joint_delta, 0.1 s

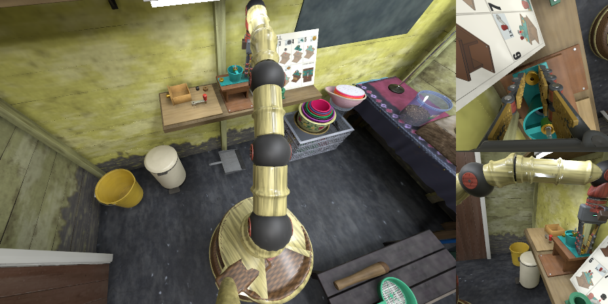R joints 34 54 3 34 0 90 -87, 705 -447 922, 1 0 -100, -80 60 0, 24. Torso joints 6. Base. Camera 36 147 1485, 44 -30 -84, -56 -83 0

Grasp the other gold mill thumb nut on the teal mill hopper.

R499503498497499503599515 B500500500
